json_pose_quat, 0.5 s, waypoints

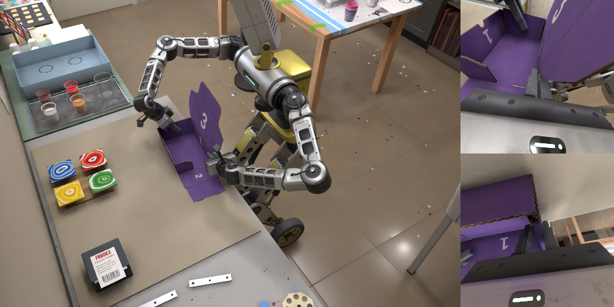R 401 -108 55, -55 1 -84, -2 -100 0, 22. L 343 104 56, -1 -92 -39, -100 2 -3, 3. Base. Camera 783 1089 1196, -32 -61 -72, -88 47 0
{"right": {"position": [0.401, -0.108, 0.055], "rotation": [0.000, -0.958, 0.009, 0.286], "gripper": 0.022}, "left": {"position": [0.343, 0.104, 0.056], "rotation": [0.386, 0.575, -0.602, 0.397], "gripper": 0.003}, "base": [0.000, 0.000, 0.000]}

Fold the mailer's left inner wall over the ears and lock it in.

{"right": {"position": [0.385, -0.113, 0.057], "rotation": [0.002, -0.933, 0.004, 0.359], "gripper": 0.009}, "left": {"position": [0.344, 0.104, 0.055], "rotation": [0.384, 0.580, -0.596, 0.401], "gripper": 0.000}}
